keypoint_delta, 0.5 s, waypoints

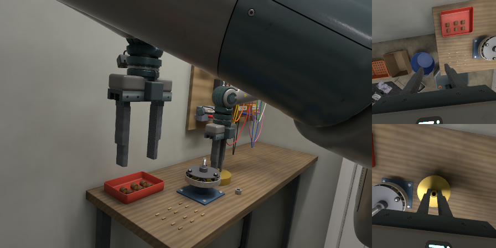R 138 309 865, 0 100 0, 64 0 76, 21. L -86 170 513, 0 100 0, 64 0 77, 69. Base. Camera 349, 2 18 98, 100 -9 0

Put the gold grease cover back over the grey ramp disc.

R499464501515500515487500483 L500500500 B500500500
